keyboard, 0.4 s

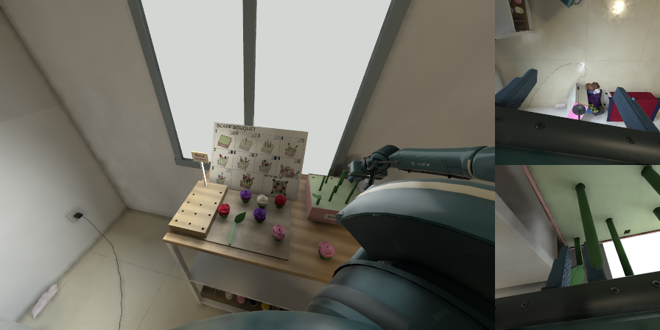R 449 485 547, 10 86 50, -98 0 20, 20. L -413 236 -89, 1 100 0, -44 0 -90, 110. Base. Head -36 37. Camera 595, 0 60 80, 100 0 0

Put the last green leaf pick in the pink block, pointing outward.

R> a9 r81 s40 k3 j1 z4
